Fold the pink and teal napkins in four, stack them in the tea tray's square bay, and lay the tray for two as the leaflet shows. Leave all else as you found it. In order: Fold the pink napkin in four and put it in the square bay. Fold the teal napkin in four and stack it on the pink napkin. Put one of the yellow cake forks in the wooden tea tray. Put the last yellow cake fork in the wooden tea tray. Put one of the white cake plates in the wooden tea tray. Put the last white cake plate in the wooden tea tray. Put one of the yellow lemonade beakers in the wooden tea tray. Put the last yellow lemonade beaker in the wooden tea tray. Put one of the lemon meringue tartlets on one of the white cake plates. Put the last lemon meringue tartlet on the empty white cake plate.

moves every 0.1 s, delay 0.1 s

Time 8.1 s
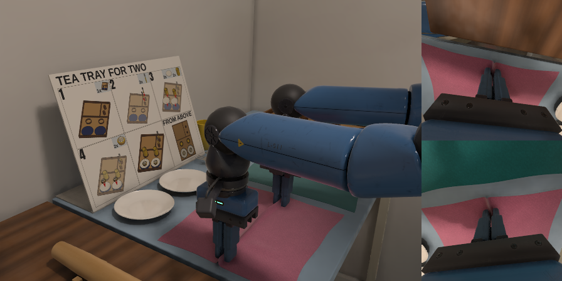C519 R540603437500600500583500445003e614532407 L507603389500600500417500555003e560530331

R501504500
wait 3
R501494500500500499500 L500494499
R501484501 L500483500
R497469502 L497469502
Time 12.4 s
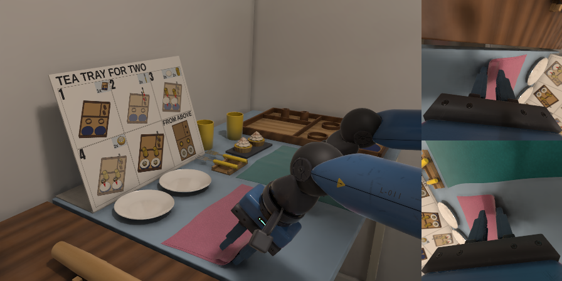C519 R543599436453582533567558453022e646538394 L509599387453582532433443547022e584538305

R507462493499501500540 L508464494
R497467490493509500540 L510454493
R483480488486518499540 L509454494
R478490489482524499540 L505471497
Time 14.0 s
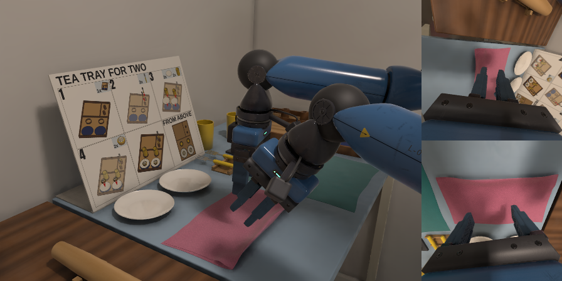C519 R519584422495600504457502410078e598526404 L513579384453582532433443547022e588538301

hold
hold
R501500501
R500503501
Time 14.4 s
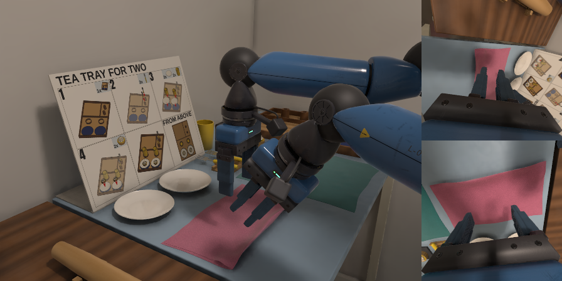C519 R514583419501600500443501418078e592522405 L513579384453582532433443547022e588538301

R500520502
R500537502500499500500
R501542502
R500538502500499501500
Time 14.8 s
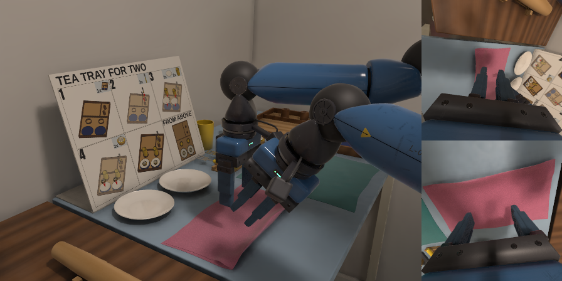C519 R514592420501600500443501418078e591521405 L513579384453582532433443547022e588538301

R500527501
R500514500500500501487
R501506500
R501506500500500500490
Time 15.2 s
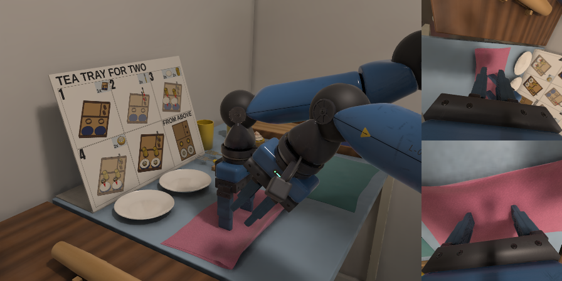C519 R514603421500600500444500417078e588519406 L513579384453582532433443547022e588538301

hold
R501506500500499500500
R502506500500499500490
R502506499500499500490
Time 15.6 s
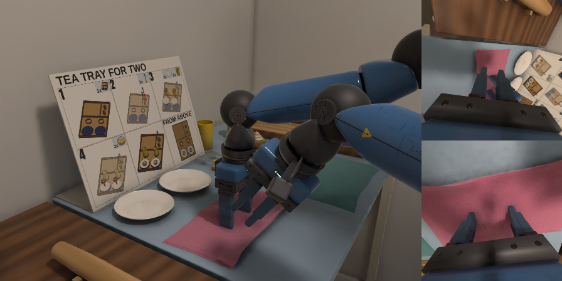C519 R514603421499600500444500417068e588519406 L513579384453582532433443547022e588538301

R502506499500499499490
R502506500499499499490
R502506500500499500490
R502506500500499500490
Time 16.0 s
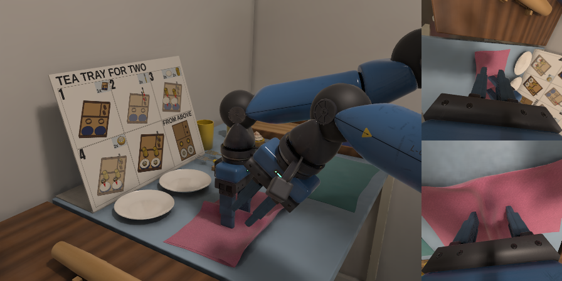C519 R514603421500600500445500416058e588518406 L513579384453582532433443547022e588538301

R502506500500499500490
R502506500500500500490
R502506499500500500490
R502506499500500499490
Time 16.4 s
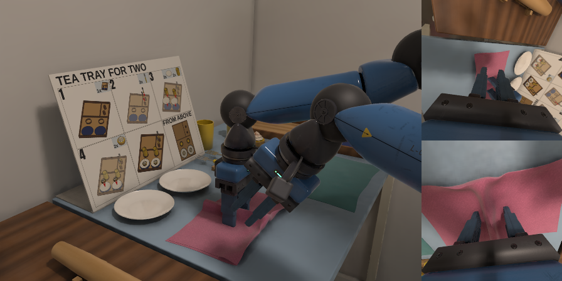C519 R514603421499600500446500416048e588519406 L513579384453582532433443547022e588538301

R502506499500499499490
R503506500499499500490
R503506500500500500490
R503506500500500499490
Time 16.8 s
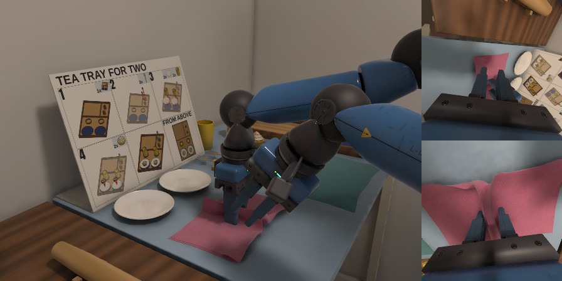C519 R513603421499600500446499416028e588519406 L513579384453582532433443547022e588538301

R502506499500500499490
R502506499500500500491
R502506499500500500494
R502506499500500500494
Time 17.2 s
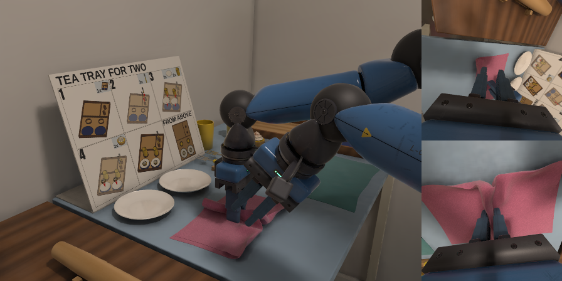C519 R514603421500600500446500416013e588518406 L513579384453582532433443547022e588538301

R502506499500500499494
hold
hold
R503506500500500500494
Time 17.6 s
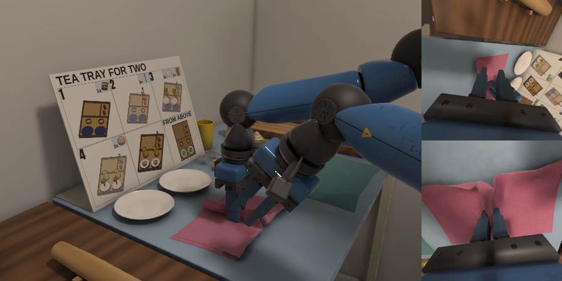C519 R513603421500600500446500416011e588518406 L513579384453582532433443547022e588538301

R503504500500500500494
R503501500500500500494
R502498500
R501493500500500500495
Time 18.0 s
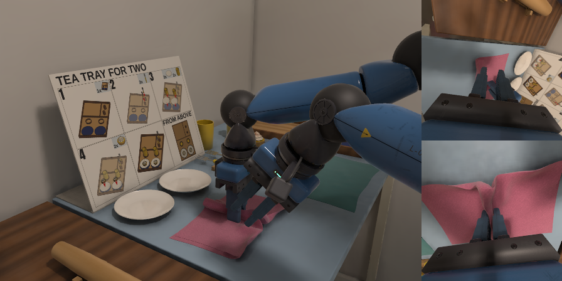C519 R514603421499600500446500416011e589519406 L513579384453582532433443547022e588538301

R501484499
R501476499
R501472499
R500472500
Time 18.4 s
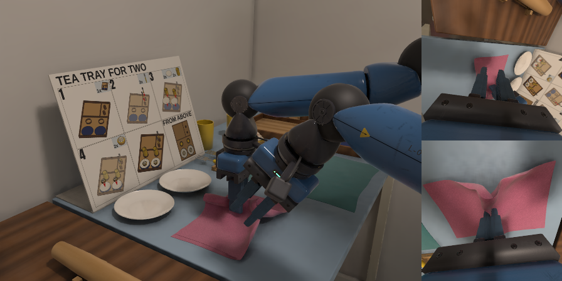C519 R514598421499600500446500416003e592521405 L513579384453582532433443547022e588538301

R500476500
R500481500
R500490500
R500497500
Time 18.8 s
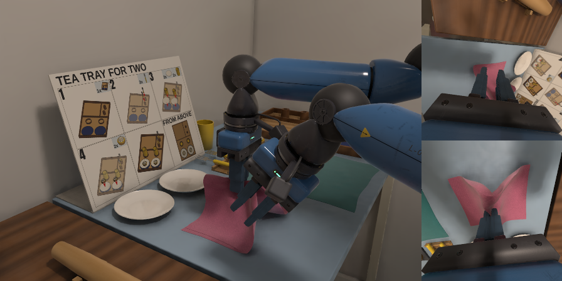C519 R514586421499600500446500416003e593522405 L513579384453582532433443547022e588538301

hold
hold
R500480500
R500460501500499499500
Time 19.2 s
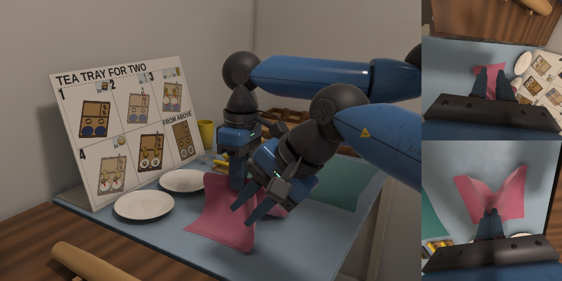C519 R514585421499600500446500416003e593522405 L513579384453582532433443547022e588538301

R501453505501492499500
R502456510503485498500
R503465516505477498500
R504475521506471498500
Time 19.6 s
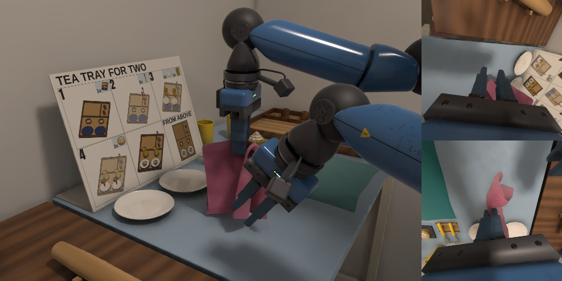C519 R515567423500600502456502410003e592521406 L513579384453582532433443547022e588538301

R505481526506469498500
R505484528507469498500
R504487529507469500500
R504490529507469501500
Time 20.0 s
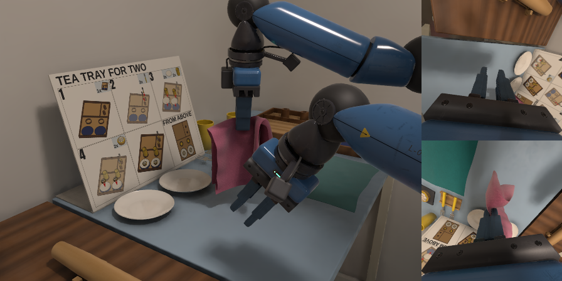C519 R516557434500599512500512401003e591521408 L513579384453582532433443547022e588538301

R504491530507469502500
R504492530507469502500
R504492529507469503500
R504492529506470504500
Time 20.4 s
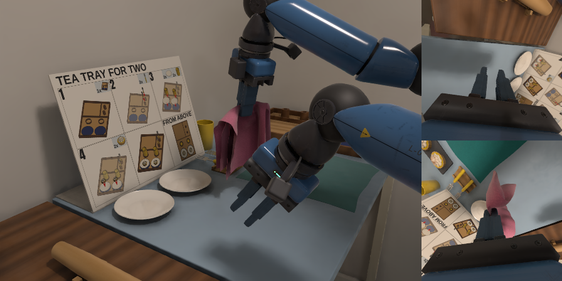C519 R518553448488597520550524417003e596523411 L513579384453582532433443547022e588538301

R504493529504477503500
R504493527503484502500
R502495516502492501500
hold
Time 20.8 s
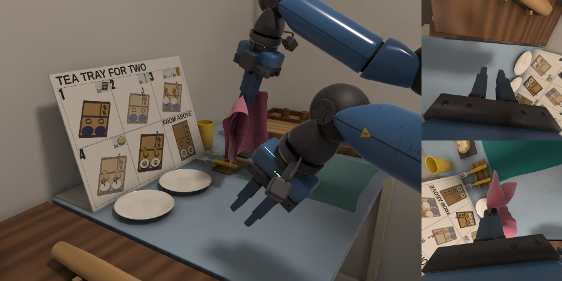C519 R520550460477595520572530437003e600524416 L513579384453582532433443547022e588538301

hold
hold
hold
R501500500
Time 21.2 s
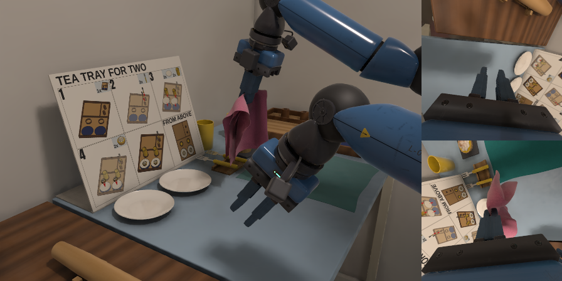C519 R520549460477595520572531438003e600524416 L513579384453582532433443547022e588538301

hold
B501495501
B503485503
B504474505
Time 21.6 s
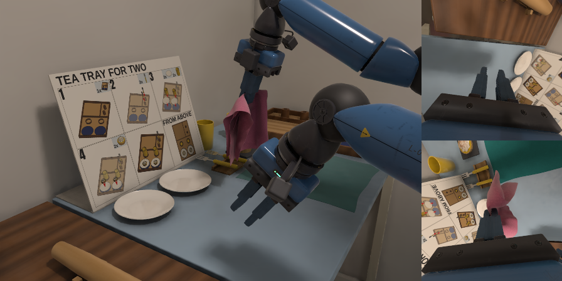C519 R520549461477595521572531438003e600524417 L513579385453582533432443546022e588538301

B506465506
R502501505499499501500 B508456508
B509448509
B509443510
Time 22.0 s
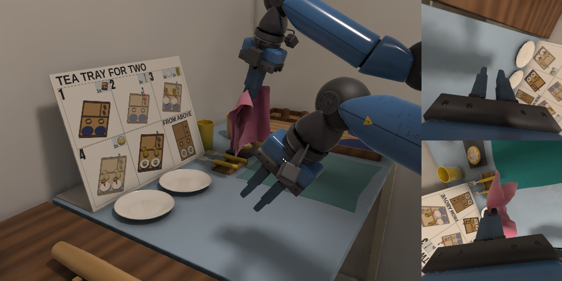C519 R524549475476595519574531440003e605524430 L519579398452582531432443545022e594538314

B511440511
B511437512
B511436512
B511438512
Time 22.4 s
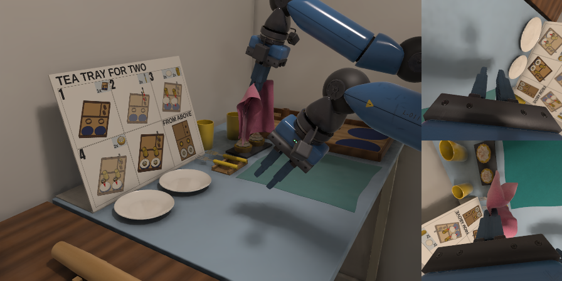C519 R530549496475595518576531443003e612524454 L528579420451582530430443543022e606538338

B511440511
B510445510
B508452509
B507459508
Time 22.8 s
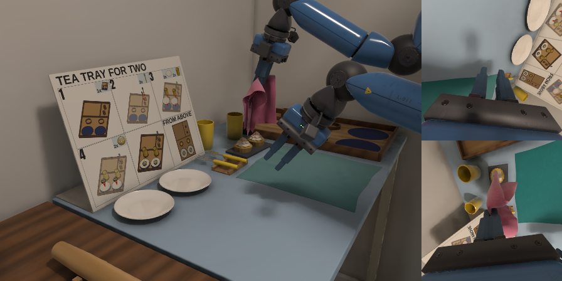C519 R535550518475595517578531445003e618524478 L535579441450582528429443541022e616538362

B505468506
B504478504
B502488502
hold
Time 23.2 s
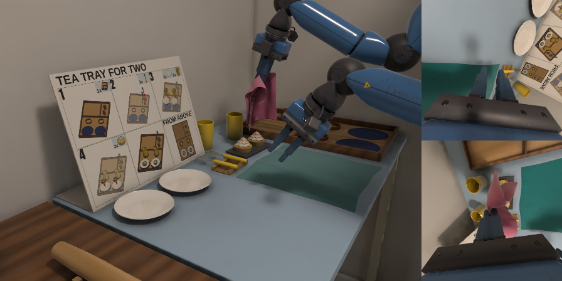C519 R537550528474595517579531446003e621524492 L539579452449582527428443539022e621538375

hold
hold
hold
hold
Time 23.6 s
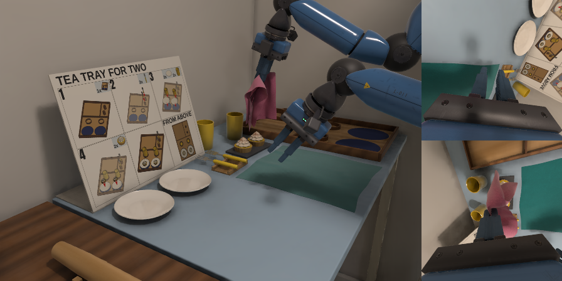C519 R537549527474595517579531446003e621524492 L538579451450582527428443539022e621538376

hold
hold
R509499516
R518499532
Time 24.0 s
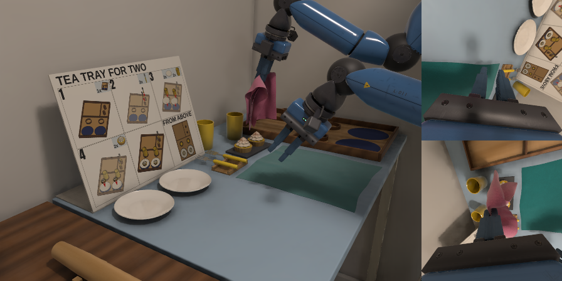C519 R537550529474595517579531447003e622524492 L538579451450582527428443539022e621538376

R521500542
R520501547
R516500551
R510500550500501500500
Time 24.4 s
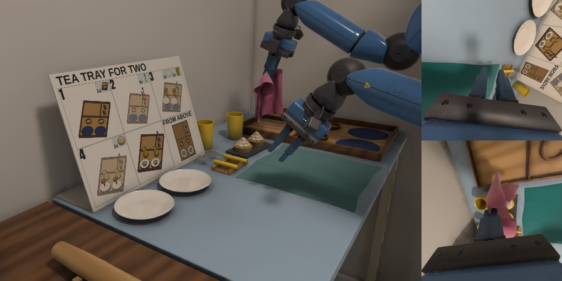C519 R545550545474595517579531446003e625525499 L538579451450582527428443539022e621538376

R504500550
R500500550
R496499551
R493499549
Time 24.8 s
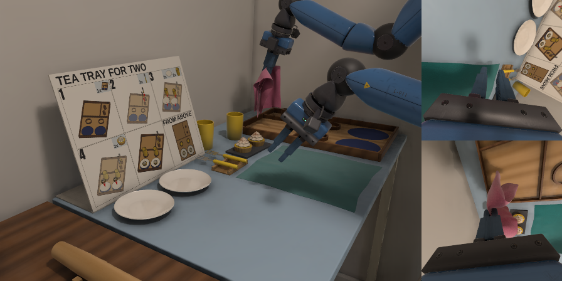C519 R548550570475595517578530446003e623519511 L538579451450582527428443539022e621538376

R491499540
R491499530
R494498516
R498498504
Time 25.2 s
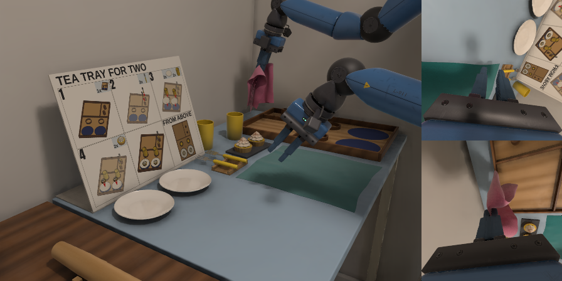C519 R545550586475595517578530446003e617508522 L538579451450582527428443539022e621538376

hold
hold
hold
hold
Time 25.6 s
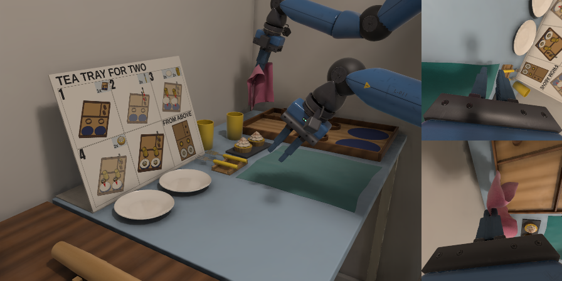C519 R544550587474595517578531446003e617507523 L538579451450582527428443539022e621538376

R499500500
hold
hold
hold
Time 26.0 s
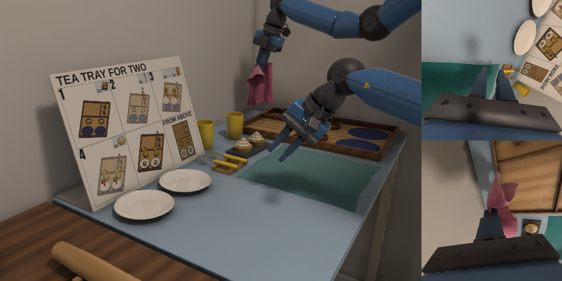C519 R544550587475595517578531446003e617507523 L538579451450582527428443539022e621538376

hold
hold
R500515499
R501531498
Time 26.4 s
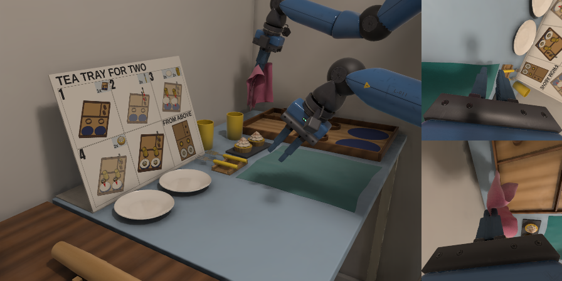C519 R544550587474595517578531446003e617507523 L538579451450582527428443539022e621538376

R504540496
R508541494501500501500
R516537488503500504500
R524531483504500506500
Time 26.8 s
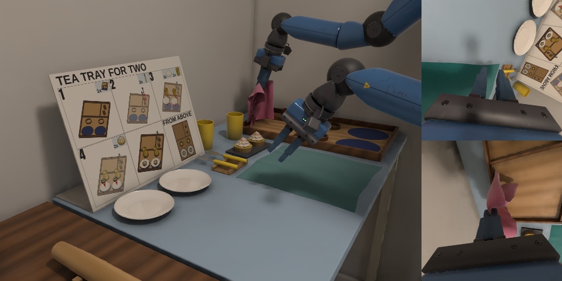C519 R546568584474595518578532446003e619511520 L538579451450582527428443539022e621538376

R527527481505500507500
R528527481505500507500
R528527481505500507500
R527528481505500506500
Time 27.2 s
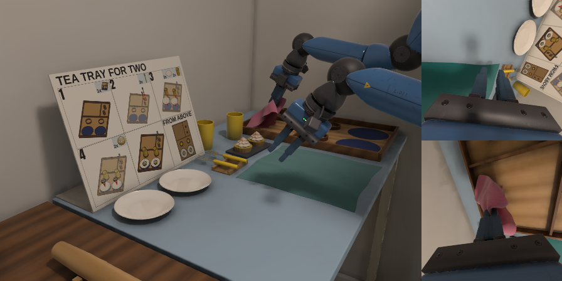C519 R558580576464590525574544449003e634526507 L538579451450582527428443539022e621538376

R526528482505500507500
R524528483505500509500
R520526486507500510500
R515522490508500511519
